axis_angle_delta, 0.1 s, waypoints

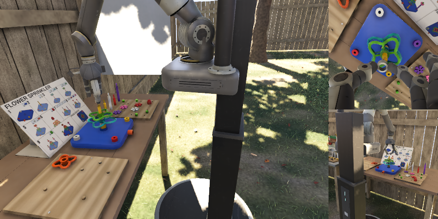R 535 90 204, -2 1 -100, 71 -71 -2, 20, tips 0 -25 175, 30 95 177, 0 19 177, -30 95 176. Base. Camera -104 833 559, 32 -84 -43, -94 -33 -5

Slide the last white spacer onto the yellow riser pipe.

position: 0.2 -0.3 -0.6; rotation: -0.44 -0.90 -0.07 0.4; gripper: 0.7; thumb: 0.0 0.8 -0.3; index: 0.0 0.0 0.0; middle: 0.0 -1.3 -0.5; ring: 0.0 0.0 0.0
base: 0.0 0.0 0.1
